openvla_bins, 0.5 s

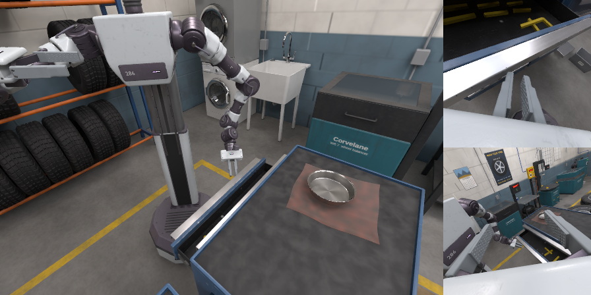R -355 -194 473, 95 -14 28, 31 59 -75, 104. L 60 146 1027, 8 94 -34, -100 7 -4, 16. Camera 768, -4 -82 -58

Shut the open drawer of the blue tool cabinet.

128 128 128 128 128 128 255 190 156 84 128 128 128 42
